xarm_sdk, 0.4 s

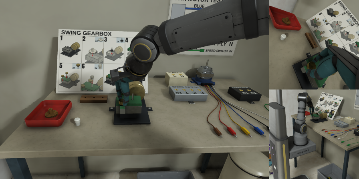R 394 319 938, -2 0 -100, 91 41 -2, 10, tips 12 24 104, 12 55 105, 6 38 53. Base. Camera -33 319 1179, 90 -8 -42, -7 -100 4
arm.set_servo_cartesian([393.6, 319.1, 937.9, -178.9, -0.4, 114.1])
arm.set_gripper_position(103)
arm.move_thumb(12.2, 24.0, 103.8)
arm.move_index(12.5, 55.1, 105.1)
arm.move_middle(5.9, 37.7, 52.9)
base.move(0.0, 0.0, 0.0)

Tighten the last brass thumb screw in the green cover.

arm.set_servo_cartesian([393.5, 319.9, 938.3, -179.7, 0.3, 58.0])
arm.set_gripper_position(0)
arm.move_thumb(14.8, 37.8, 99.3)
arm.move_index(14.8, 39.4, 100.3)
arm.move_middle(5.9, 37.7, 52.8)
base.move(-0.1, 0.0, 0.0)
